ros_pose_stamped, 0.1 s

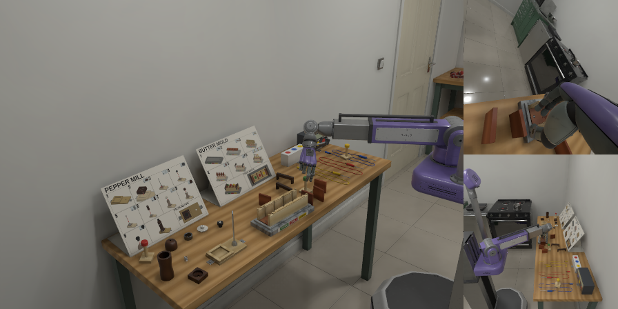R 533 397 999, 11 8 -99, -59 81 0, 24, tips 15 28 122, 23 67 123, 6 67 123, -8 31 78, -18 32 71. Base. Camera -353 1833 1865, 63 -66 -40, -74 -67 -5
pose: {position: {x: 0.5331, y: 0.3974, z: 0.9993}, orientation: {x: -0.310, y: 0.948, z: 0.020, w: 0.063}}
gripper: {position: 0.0245}
thumb: {thumb_x: 0.0151, thumb_y: 0.0276, thumb_z: 0.1220}
index: {index_x: 0.0231, index_y: 0.0671, index_z: 0.1225}
middle: {middle_x: 0.0058, middle_y: 0.0670, middle_z: 0.1228}
ring: {ring_x: -0.0083, ring_y: 0.0313, ring_z: 0.0779}
little: {little_x: -0.0184, little_y: 0.0318, little_z: 0.0705}
base: {forward: 0.0000, left: 0.0000, turn_left: 0.000}

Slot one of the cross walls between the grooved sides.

pose: {position: {x: 0.5386, y: 0.3433, z: 0.9983}, orientation: {x: -0.191, y: 0.981, z: 0.006, w: 0.037}}
gripper: {position: 0.0248}
thumb: {thumb_x: 0.0152, thumb_y: 0.0277, thumb_z: 0.1218}
index: {index_x: 0.0241, index_y: 0.0671, index_z: 0.1225}
middle: {middle_x: 0.0053, middle_y: 0.0673, middle_z: 0.1227}
ring: {ring_x: -0.0083, ring_y: 0.0311, ring_z: 0.0774}
little: {little_x: -0.0181, little_y: 0.0320, little_z: 0.0710}
base: {forward: 0.0000, left: 0.0001, turn_left: 0.000}
